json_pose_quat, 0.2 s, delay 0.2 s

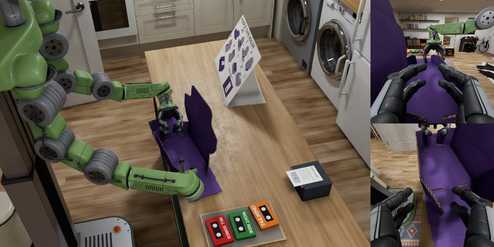R 486 -153 906, -2 77 -64, 100 3 0, 80, tips 18 -48 147, 18 48 147, -18 48 147, -18 -48 147. L 496 77 959, 1 -100 -9, -100 -1 -2, 22, tips 19 19 146, 18 -19 147, -18 -21 147, -18 21 146. Base. Camera 367 -1218 2112, 11 75 -66, 98 -19 -5
{"right": {"position": [0.486, -0.153, 0.906], "rotation": [0.303, -0.631, -0.651, -0.295], "gripper": 0.080, "thumb": [0.018, -0.048, 0.147], "index": [0.018, 0.048, 0.147], "middle": [-0.018, 0.048, 0.147], "ring": [-0.018, -0.048, 0.147]}, "left": {"position": [0.496, 0.077, 0.959], "rotation": [0.471, 0.521, -0.523, 0.483], "gripper": 0.022, "thumb": [0.019, 0.019, 0.146], "index": [0.018, -0.019, 0.147], "middle": [-0.018, -0.021, 0.147], "ring": [-0.018, 0.021, 0.146]}, "base": [0.000, 0.000, 0.000]}

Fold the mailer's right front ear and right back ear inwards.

{"right": {"position": [0.485, -0.152, 0.906], "rotation": [0.302, -0.630, -0.651, -0.295], "gripper": 0.081}, "left": {"position": [0.489, 0.073, 0.952], "rotation": [0.485, 0.514, -0.509, 0.491], "thumb": [0.018, 0.019, 0.147], "middle": [-0.018, -0.020, 0.147], "ring": [-0.018, 0.020, 0.147]}}
